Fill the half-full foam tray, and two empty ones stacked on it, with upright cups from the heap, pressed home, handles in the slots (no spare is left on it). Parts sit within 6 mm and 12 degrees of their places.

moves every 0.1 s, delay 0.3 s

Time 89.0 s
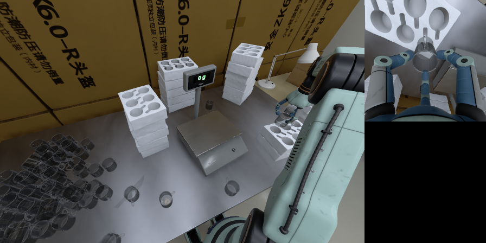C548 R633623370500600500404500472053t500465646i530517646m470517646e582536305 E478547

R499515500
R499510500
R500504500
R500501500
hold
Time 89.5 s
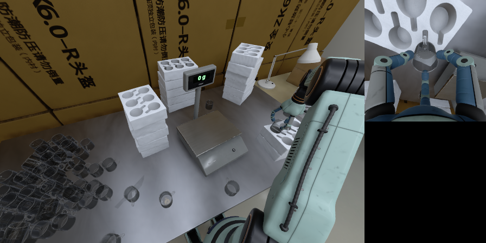C548 R633635370500600500404500473053t500465646i530517646m470517646e583540307 E478547

hold
Rt500505499i494497499m506496499
Rt500501500i499500500m501500500
R500499500t500498500i502501500m498501500
Rt500496500i503502500m497502500
hold
Rt500498500
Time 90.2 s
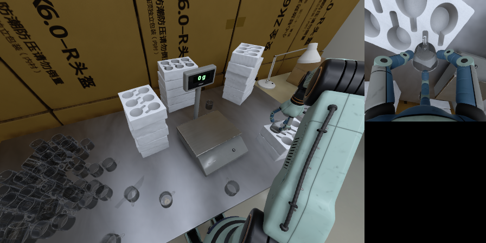C548 R633636370500600500404500473054t500465647i530517647m470518647e584540308 E478547

Rm499501500
Ri501501500
Rm499500500
Rm499500500
R500499500
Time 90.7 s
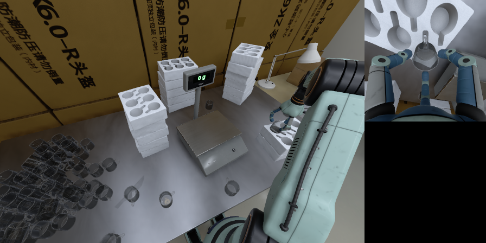C548 R633636370500600501404500473061t500461647i533519647m467519647e584540307 E478547

R500498500
R500492500
R500483500
R494476498
R483473494
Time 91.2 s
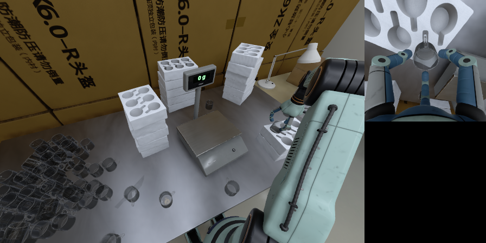C548 R633635370500600501404500473062t500461647i534520647m466520647e583540307 E478547

R468478489499501500500
R453488484499502500500
R444495481500502500500
R441498480500502501500
R440498480499503501500
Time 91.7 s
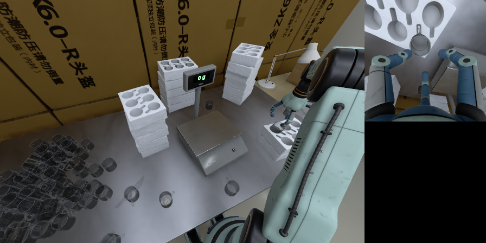C548 R625624368500600500404500473062t500461647i534520647m466520647e577532302 E478547

R440498480
R439498479500502500500
R439499480500503501500
R439499480499503501500
R439499480499502501500
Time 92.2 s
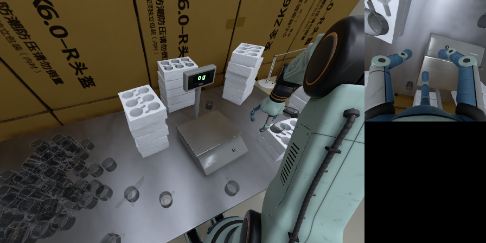C548 R594622357501600500403501477062t500461647i534520647m466520647e558519289 E478547

R440499480500502501500
R439499480500502501500
R438498480499502501500
R440498480499502501500
R439499480499503501500
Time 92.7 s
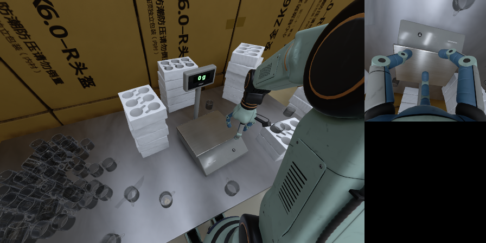C548 R561622346501600501402501482062t500461647i534520647m466520647e546512274 E478547

R440499480
R439499481500502502500
R438499480500503502500
R439499480
R438499480499502501500
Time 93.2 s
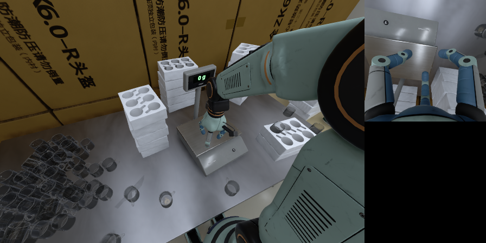C548 R528621334501600500401501486062t500461647i534520647m466520647e543510264 E478547

R437500480499503501500
R439500481
R439501481500502501500
R438502480500503501500
R438504480
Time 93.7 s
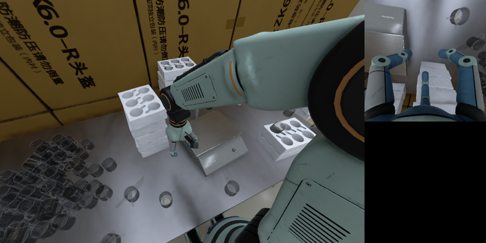C548 R494620323501600501400501491062t500461647i534520647m466520647e538511266 E478547

R437507480499502502500
R438510480499503502500
R440513481
R441516481500502501500
R440519481500502501500
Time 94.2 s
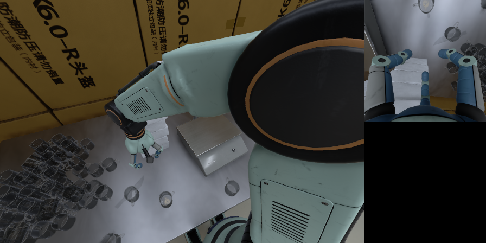C548 R461622312501600501400501495062t500461647i534520647m466520647e524515272 E478547

R443520482500502501500
R450519484500502501500
R455517485500502501500
R461515488
R468513490500501501500
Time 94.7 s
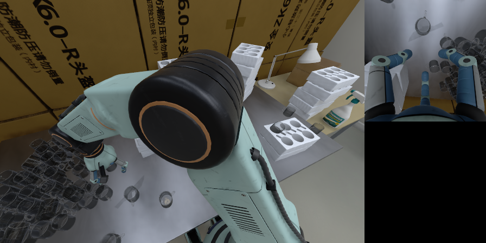C548 R430630301501600500400501499062t500461647i534520647m466520647e501527275 E478547

R476510492
R485506495500501501500
R493503498
R498501500
hold
